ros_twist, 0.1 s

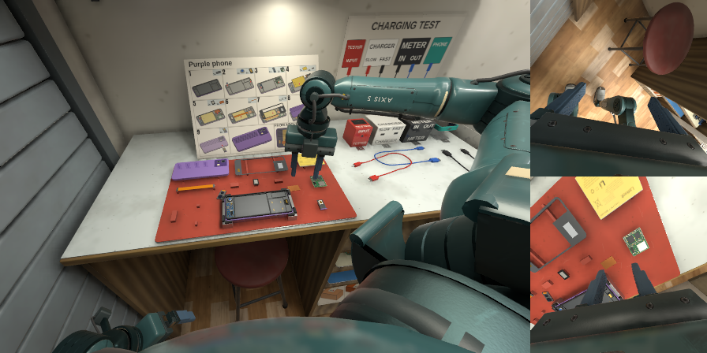R 374 -385 930, -1 1 -100, -72 -69 0, 46. L 325 54 689, 10 -38 -92, 4 -92 38, 110. Base. Head -37 42. Camera 96 -50 1292, 60 -45 -67, -60 -80 0

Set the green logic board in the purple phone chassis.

right_twist: {linear: {x: -0.031, y: -0.154, z: -0.028}, angular: {x: 0.02, y: -0.01, z: 0.93}}
right_gripper: {position: 0.046}
left_twist: {linear: {x: 0.000, y: 0.000, z: 0.000}, angular: {x: 0.00, y: 0.00, z: 0.00}}
left_gripper: {position: 0.110}
cmd_vel: {linear: {x: 0.000, y: 0.000}, angular: {z: 0.00}}
head: {pan: 0.00, tilt: 0.00}
